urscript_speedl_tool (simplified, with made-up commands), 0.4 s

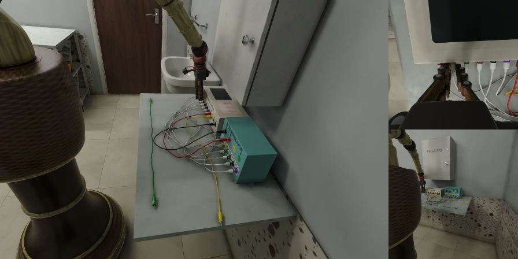R 95 538 1045, 14 99 3, 19 0 -98, 11. Base. Camera 604, 7 60 80, 99 -11 0

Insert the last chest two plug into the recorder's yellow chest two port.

speedl(in_tool([-0.022, 0.008, 0.014, -0.03, -0.06, 0.01]), a=5)
rq_move(255)
set_base([0.000, 0.000, 0.000])
